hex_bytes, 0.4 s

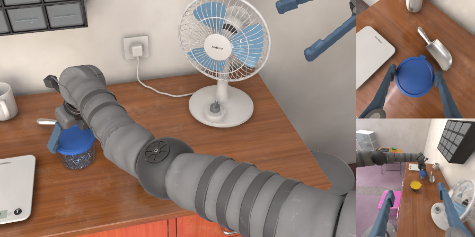R 234 374 715, -86 50 -9, -25 -27 93, 124. L -290 714 771, -32 89 32, 71 0 71, 110. Camera 801, 0 65 76, 100 1 0

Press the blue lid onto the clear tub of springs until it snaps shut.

8008007FF8008008000008108007F180E7F17EB33A
